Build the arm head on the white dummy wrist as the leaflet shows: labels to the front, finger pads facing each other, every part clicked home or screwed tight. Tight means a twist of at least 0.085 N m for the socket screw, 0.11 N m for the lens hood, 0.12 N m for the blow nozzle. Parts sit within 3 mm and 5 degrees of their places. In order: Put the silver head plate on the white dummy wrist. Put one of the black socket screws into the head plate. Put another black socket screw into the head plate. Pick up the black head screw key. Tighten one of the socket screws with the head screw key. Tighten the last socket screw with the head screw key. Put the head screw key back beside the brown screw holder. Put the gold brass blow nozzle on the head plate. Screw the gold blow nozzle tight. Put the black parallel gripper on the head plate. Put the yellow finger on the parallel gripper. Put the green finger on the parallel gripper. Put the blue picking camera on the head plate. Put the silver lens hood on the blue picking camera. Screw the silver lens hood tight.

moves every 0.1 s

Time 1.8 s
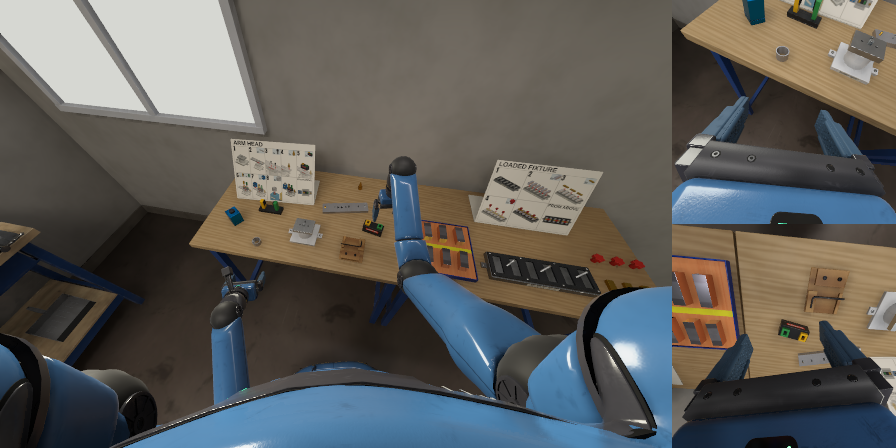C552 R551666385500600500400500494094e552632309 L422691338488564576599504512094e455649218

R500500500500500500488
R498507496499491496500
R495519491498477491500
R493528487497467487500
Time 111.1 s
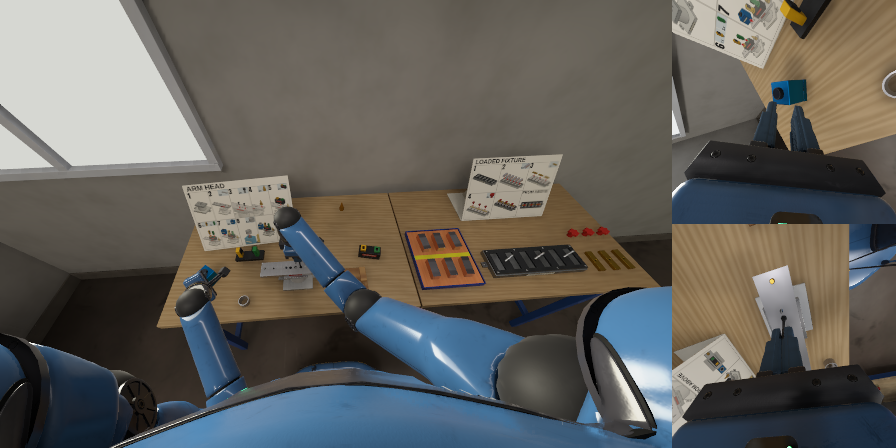C552 R467683351500600500486500401004e518635291 L385687334460571558542571443022e453653233

R501502501500559500500
R501502501500558500500
R501502500500558500500
R501502500500559500500
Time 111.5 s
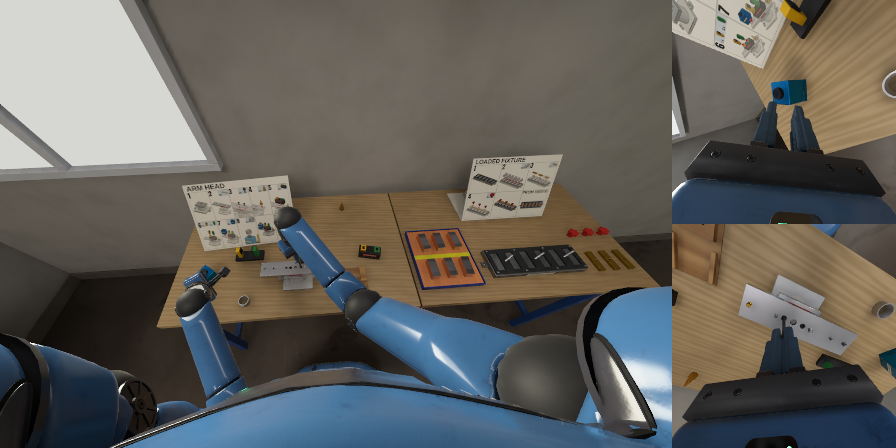C552 R467683352500600500415500447004e518635291 L385687334460571558542571443022e453653233

R501502500500559499500
R501502500500559499500
R501502500500559500500
R501502500501558500500
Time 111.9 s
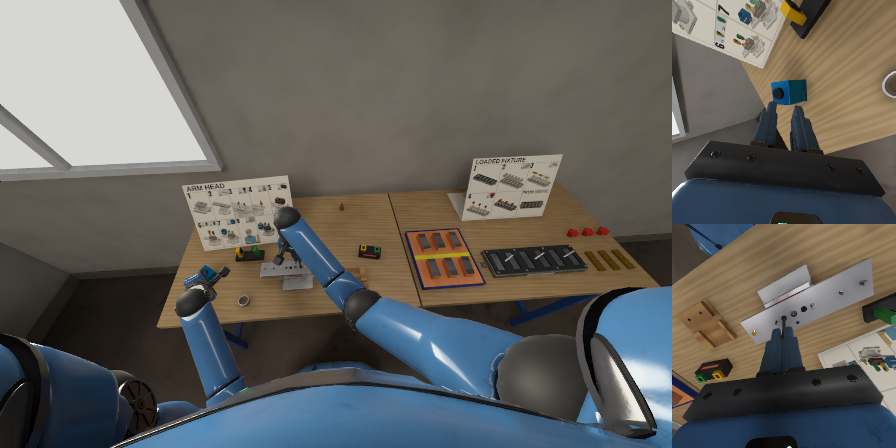C552 R467683352500600500405500531004e518635291 L385687334460571558542571443022e453653233

R501502500500558500500
R501502500500557500500
R501502500500547500500
R501502500500537500500
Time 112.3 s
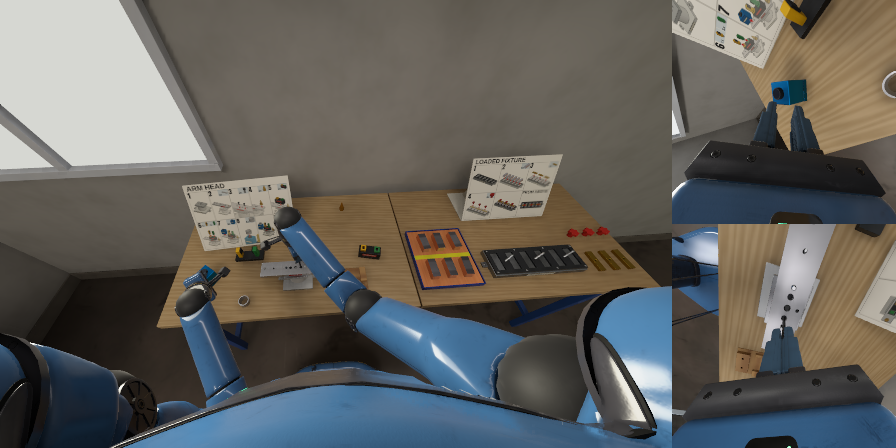C552 R467683351500600500455500589004e518635291 L385687334460571558542571443022e453653233

R501502500500532499500
R501502500500529499500
R501502500500519500500
hold
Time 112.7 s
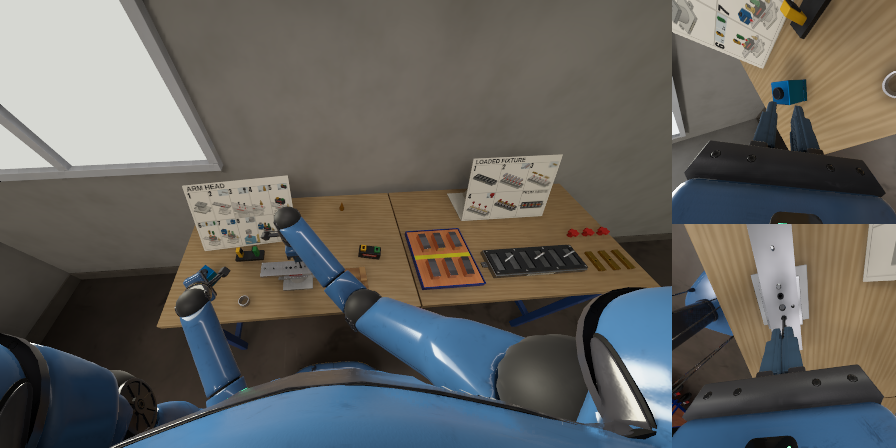C552 R467683351500600500492500600004e518635291 L385687334460571558542571443022e453653233

hold
R501502500500490500500 L519499499500504495500
R501501500500480500500 L540498498499508489500
R501496500500485500500 L552498498499511486500
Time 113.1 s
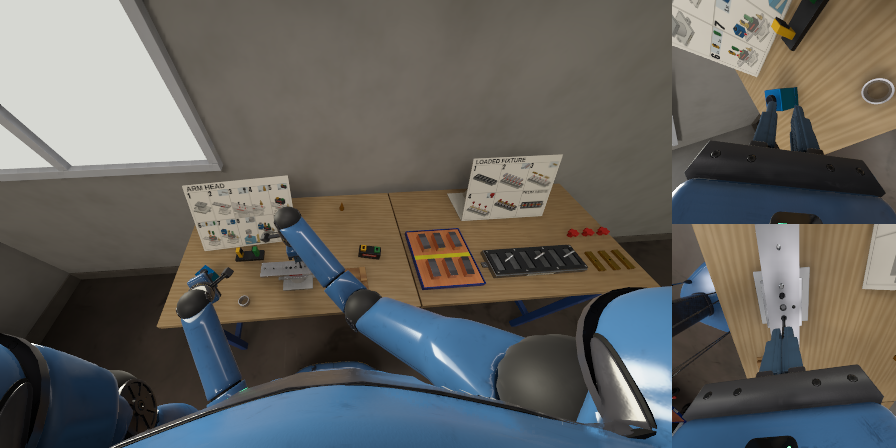C552 R467683351500600500478500598004e519635291 L394687333469574560544567440022e454652231

R501490499500494500500 L557498498499513485500
R504485496500493503500 L560497496498514484500
R508485492499486507500 L560496496497515484500
R513493487500477511500 L560496495497516485500
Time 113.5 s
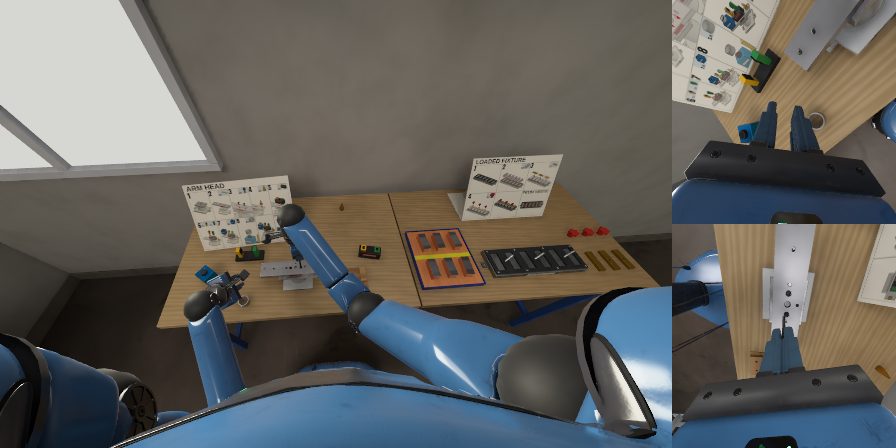C552 R469678350495600500463498593004e521638289 L419686332499579561545555429022e455651225

R516501482501470515500 L561496495496516485500
R519505480503468518500 L561496495496517485500
R519504481506468519500 L561495495496518485500
R519504481510470519500 L561495494495518485500
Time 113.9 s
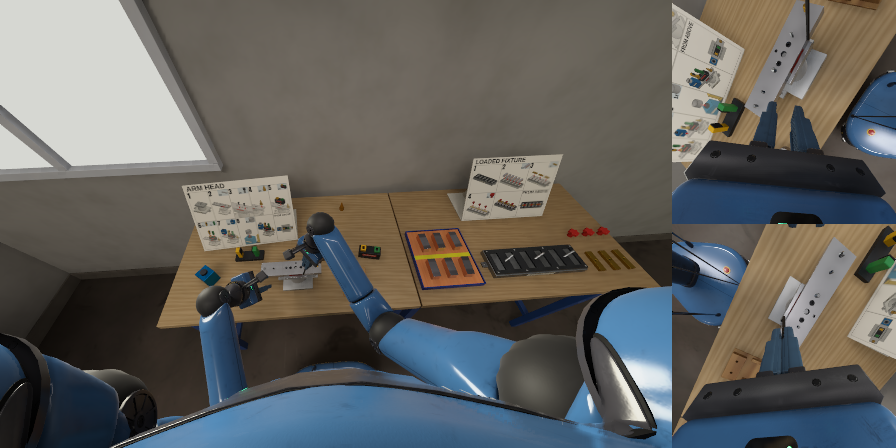C552 R476679342470595497428479566004e535647279 L444684329530580552536541416022e453651224

R518504481513471518500 L560495493495518486500
R518504482516473518500 L559495493495519486500
R518503482518475518500 L556495493495519487500
R519503482521477517500 L546495494495516490500
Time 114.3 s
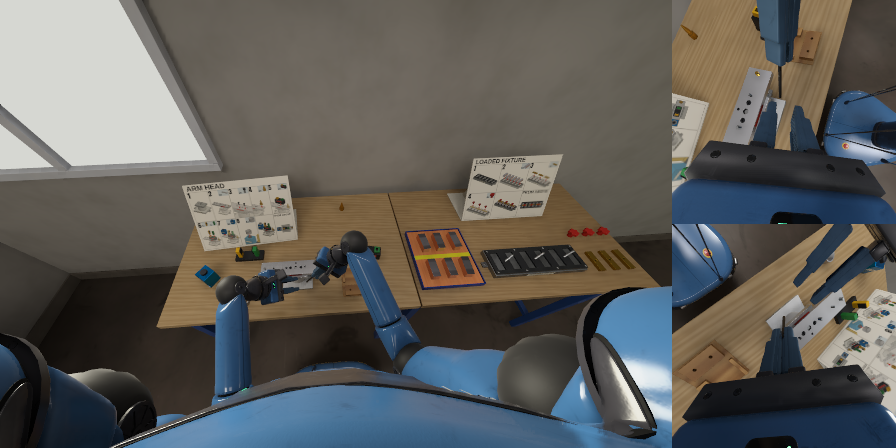C552 R485680333446584501419447525004e548652262 L470682326557575534518529406022e448652228

R519503483523479516500 L535496495496512492500
R517503485523482514500 L522497496498508495500
R515502487522486511500 L511499498499504497500
R508501492514493506500 L504499499
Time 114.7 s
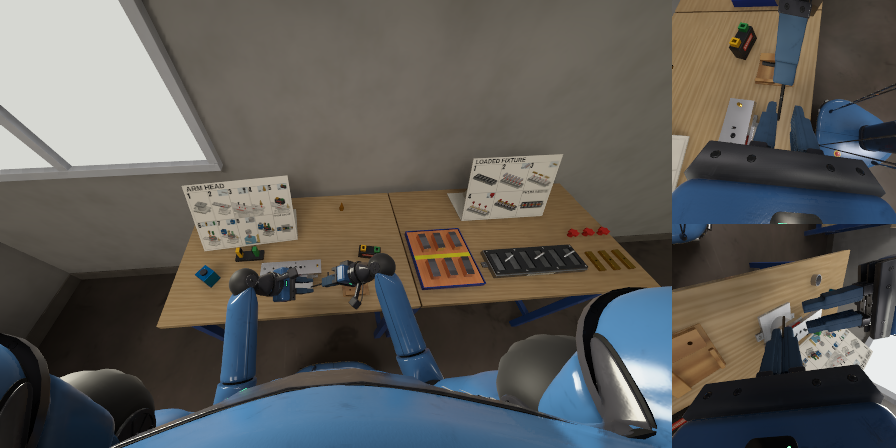C552 R491681327429570509429431486004e555653244 L480681324566571524508524403022e447653232

R502500497505498502500
L500500500
hold
hold
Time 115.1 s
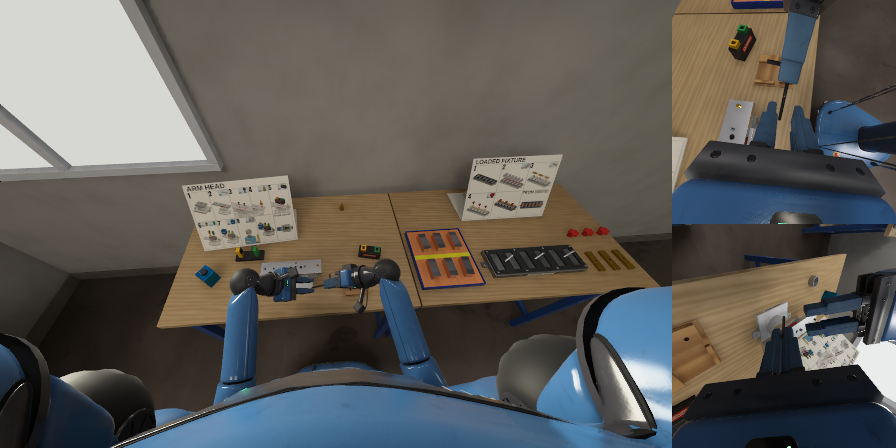C552 R493681326427567512432430478004e556653242 L481681324567571523508524403022e447653232

hold
hold
hold
L506508504500500499500
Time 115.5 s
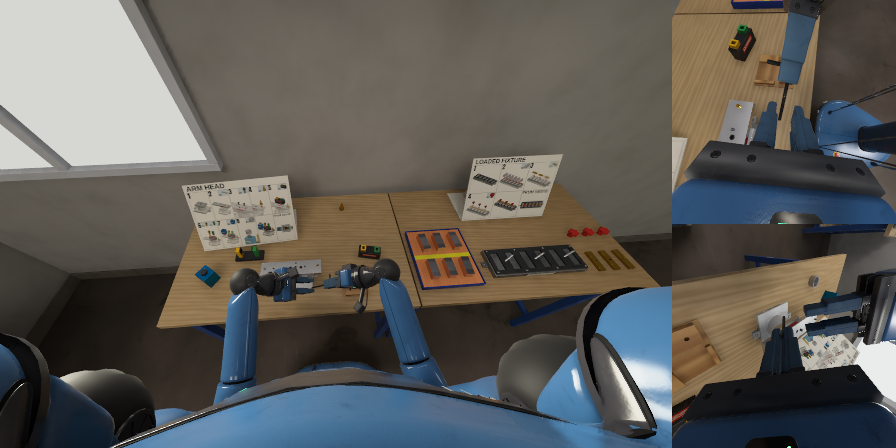C552 R493681326427567512432430478004e556653242 L481681324567571523508524403022e447653232

L513516508500500498500
L516517508
L514514506
L508508503
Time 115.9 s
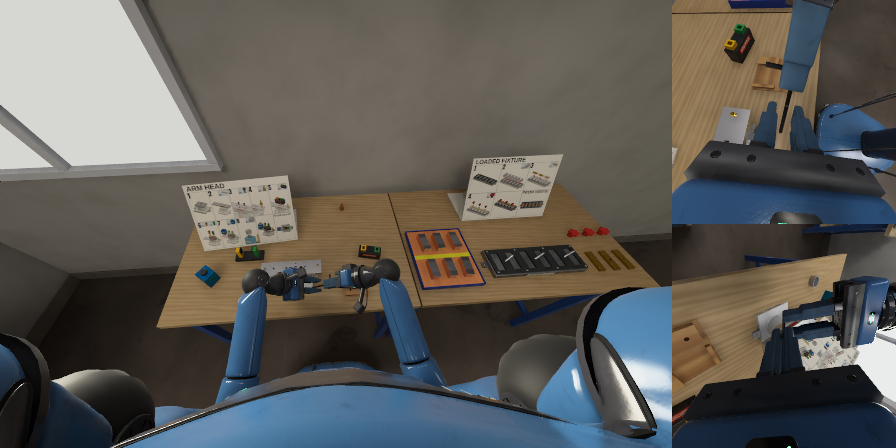C552 R493682326427567512432430478004e556653242 L486687327568570523508524403022e446653234

hold
hold
L500499499501500500478
hold
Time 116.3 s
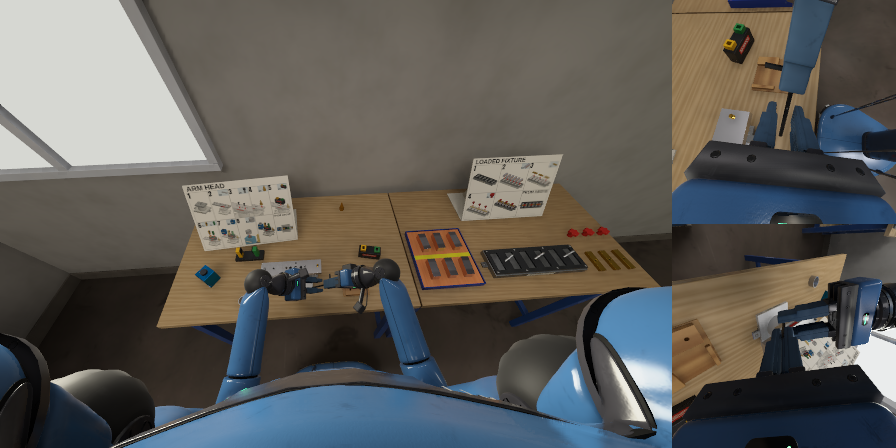C552 R493681326427567512432430478004e556653242 L487689328568570524509524403022e446653234

L500500500
hold
hold
hold
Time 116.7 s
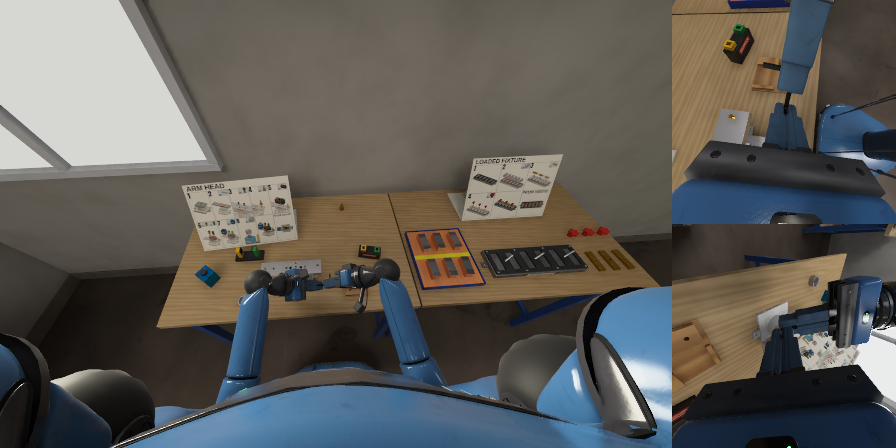C552 R493681326427567512432430478004e556653242 L487689327568570524508525403004e446653234

hold
hold
R500500499500500500520
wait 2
R500500500
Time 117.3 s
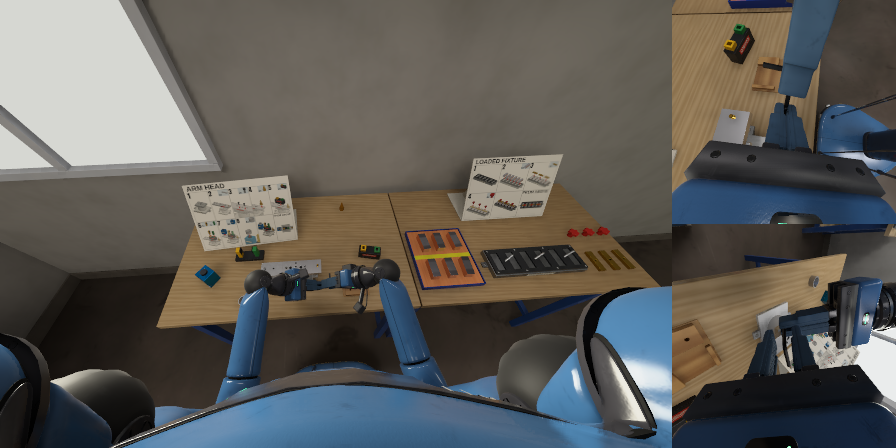C552 R493682326427567512432430478024e556653242 L487689328568569524509525403004e446653234

hold
hold
R504497499
R510491498
R515486498
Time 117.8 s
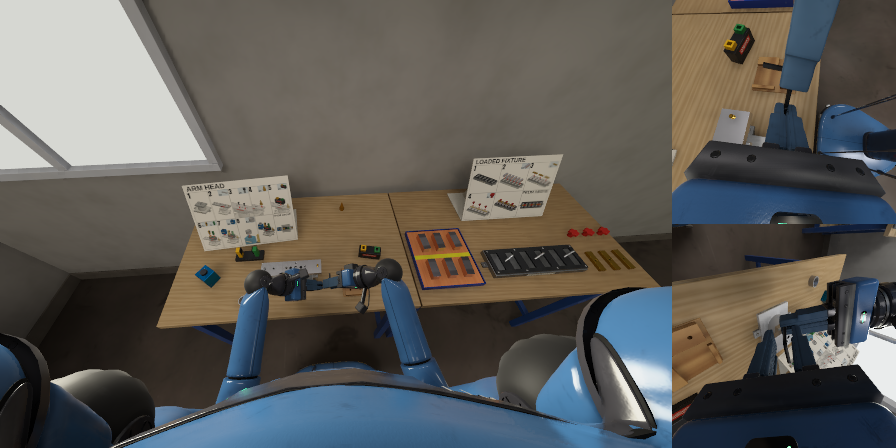C552 R495680326427567512432430478024e556653241 L487689327568569524509525403004e446653234

R518484497
R519480500501500499500
R517477507503501497500
R513474517506502494500
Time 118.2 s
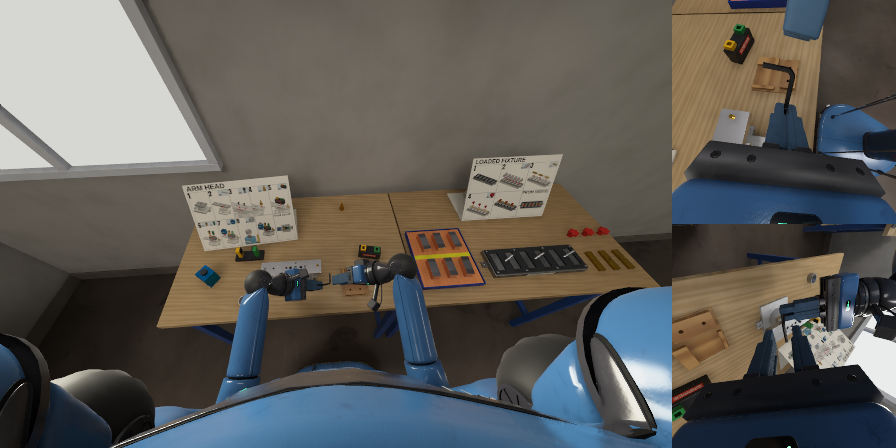C552 R503671326428568514431432477024e555653242 L487689328568569524509525403004e446653234

R509470528510504490500
R507467535512505488500 L505504504498500503500
R506466536513506488500 L514511511495499510500
R506466537513506488500 L522518517493498517500
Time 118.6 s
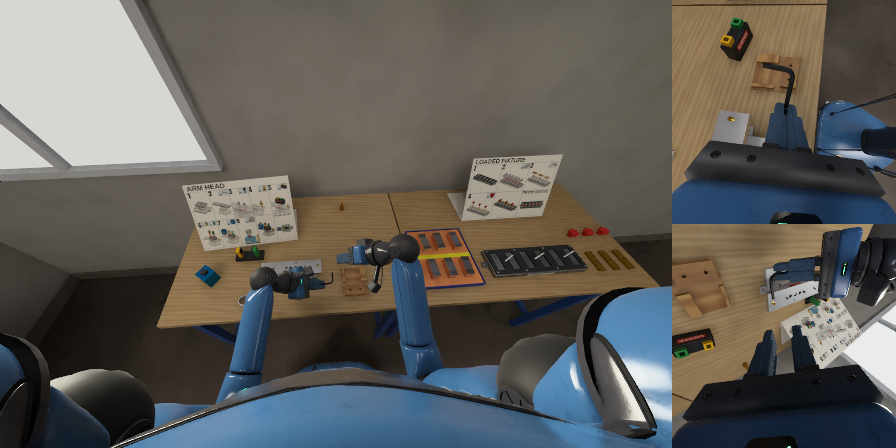C552 R506659338439574529421446472024e553653254 L489690329565573522508523403004e446653238

R507466537513506488500 L527522520492497520500
R508466536513506488500 L529523521491497522500
R508465535513506488500 L529522521491497523500
R507465535513506488500 L528521520491498522500
